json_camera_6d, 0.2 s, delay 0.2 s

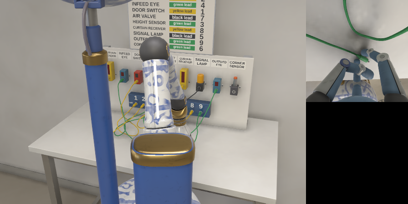R 125 229 1347, 10 93 34, 72 16 -67, 29, tips 0 29 102, 17 11 147, -17 9 146. Base. Camera 781, -2 -91 -41
{"arm": {"position": [0.125, 0.229, 1.347], "rotation": [0.687, -0.314, 0.655, 0.719, 0.164, -0.675], "gripper": 0.029, "thumb": [0.000, 0.029, 0.102], "index": [0.017, 0.011, 0.147], "middle": [-0.017, 0.009, 0.146]}, "base": [0.000, 0.000, 0.000]}

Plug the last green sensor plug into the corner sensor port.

{"arm": {"position": [0.125, 0.229, 1.347], "rotation": [0.687, -0.314, 0.656, 0.720, 0.164, -0.675], "gripper": 0.005, "thumb": [0.000, 0.029, 0.102], "index": [0.000, 0.000, 0.138], "middle": [0.000, 0.000, 0.138]}, "base": [0.000, 0.000, 0.000]}
